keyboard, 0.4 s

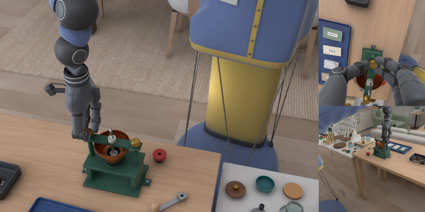R -199 741 724, 0 100 0, 15 0 99, 13, tips 0 -18 175, 15 18 177, -15 17 177. Camera 925, 0 67 74, 100 0 0

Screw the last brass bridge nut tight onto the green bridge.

> a3 w1 e43 x13
